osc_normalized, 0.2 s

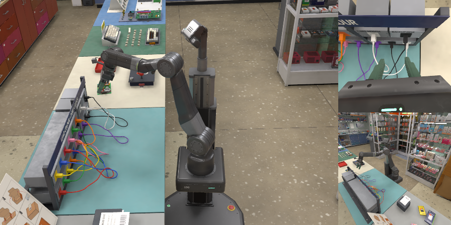R -183 -570 221, 10 -47 -88, -98 -20 0, 50. Base. Camera 1596 -13 1228, -83 -8 -54, -8 100 -3

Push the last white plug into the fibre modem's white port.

[0.118, 0.254, 0.089, 0.016, 0.010, 0.094, 0.09, 0.000, 0.000, 0.000]
